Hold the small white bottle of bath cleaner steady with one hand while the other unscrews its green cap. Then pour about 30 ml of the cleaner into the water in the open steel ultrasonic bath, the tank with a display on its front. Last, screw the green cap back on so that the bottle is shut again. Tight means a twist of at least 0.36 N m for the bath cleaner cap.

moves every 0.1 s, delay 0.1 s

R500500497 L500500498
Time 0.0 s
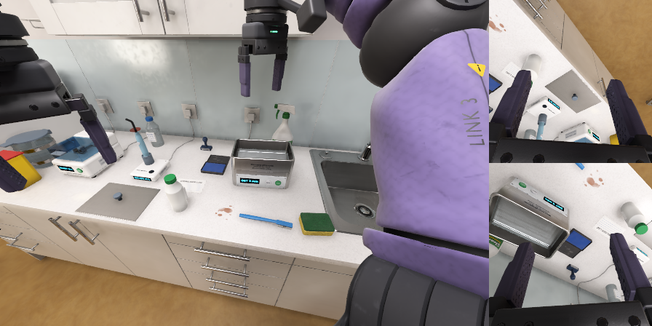C536 R509522336500600500419500441068e542500298 L453530284500600500420500441068e439494231

R498502497500501501500 L500503499500501500500
R495505497499502504500 L500508500500504500500
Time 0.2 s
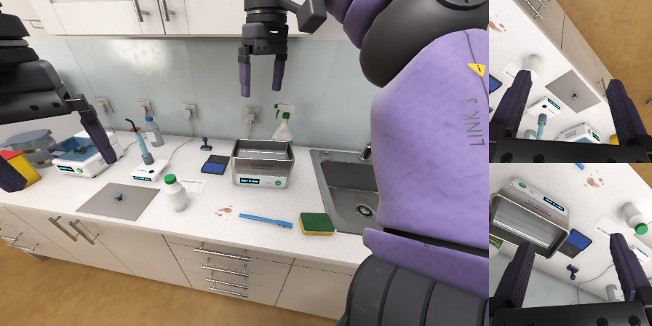C536 R509522336500600500419500441068e542500298 L453530285500600500420500441068e439494231

R490510498498504507500 L499517504500508500500
R484516499497506511500 L499527507500511500500
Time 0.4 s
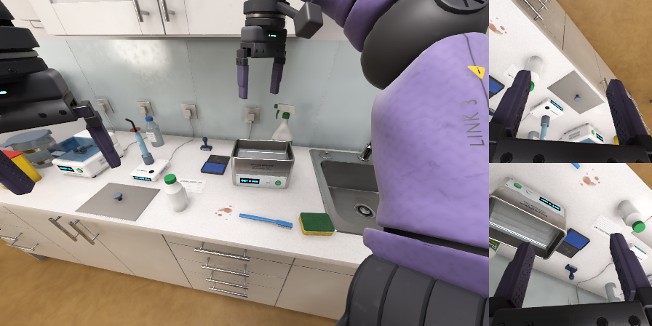C536 R507523336496600499418496443068e543501299 L453533285500600499417500444068e439495231

R480520499495508513500 L499533510501514500500
R480521498494509514500 L499536511501516500500
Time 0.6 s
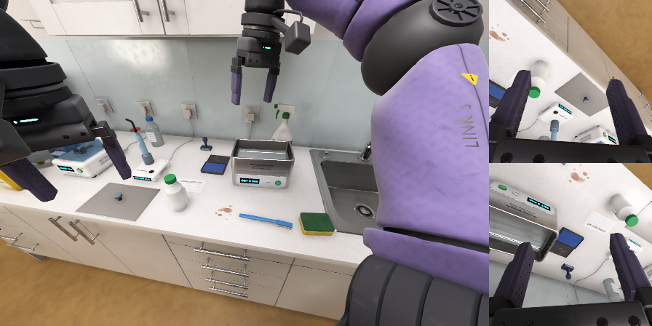C536 R503528337487599496416487447068e544503300 L452540288500600499412500452068e437497233

R480520498494509515500 L500538510500516500500e496517515
R481519498494510515500 L500538510500516500500e497517515
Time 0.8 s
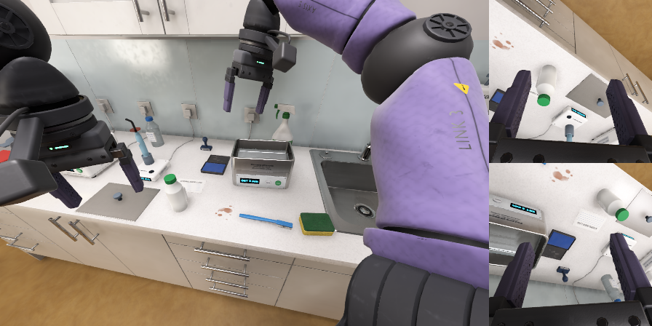C536 R499532336477597492415476454068e547506301 L452548291500600500407500464068e435501236

R481518497493511514500 L499536510501515500500e497519516
R481518498492510513500 L499534509501514500500e498520515
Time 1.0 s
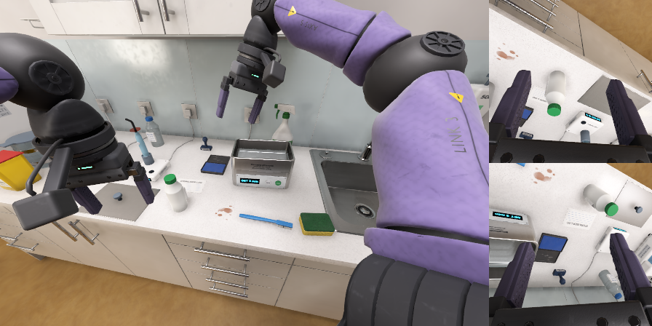C536 R495537336466593490414464462068e549509303 L452557293500600499403500475068e435505239

R482517499492510513500 L499527507501512500500e499517513
R483516498492511513500 L499518505501508500500
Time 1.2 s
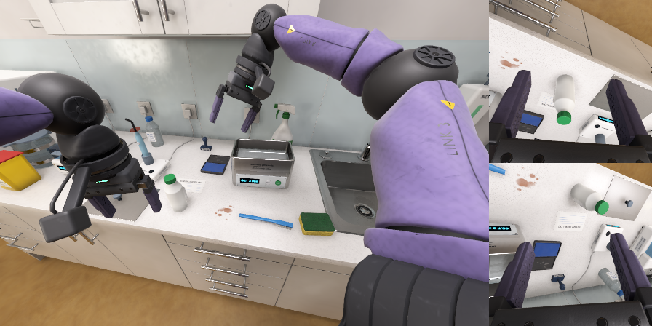C536 R490541336456589487416454471068e551512304 L452564296500600500401500486068e434508242

R484515498491511512500 L500509501500508500500
R485515498491511511500 L500503499500512500500
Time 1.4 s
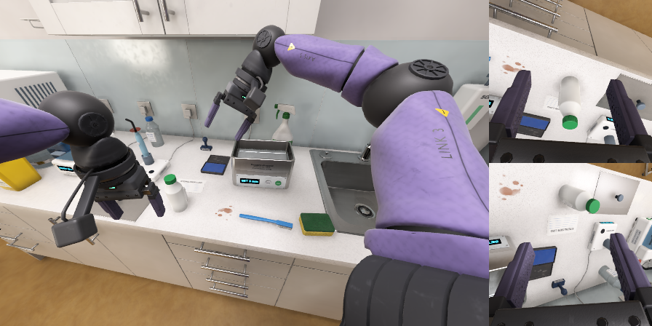C537 R487545336447583485419445482068e553515305 L452568297500600500400500491068e434511243

R485515498491511511500 L500500498500522500500
R485514499490511511500 L500499497500533500500
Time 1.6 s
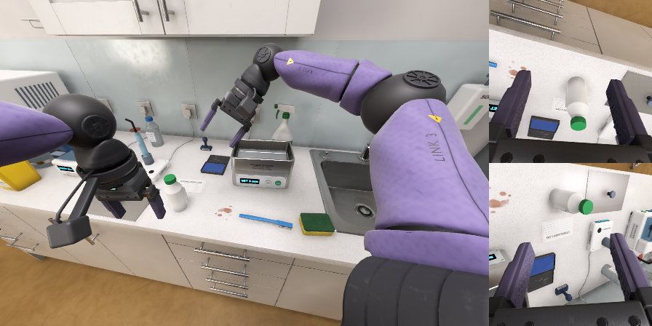C536 R483548336439578484422437493068e554518306 L452568297500600500400500503068e433512244

R485513499490511511500 L499499498500540500500e499507503
R486513499490511511500 L499499498500544500500
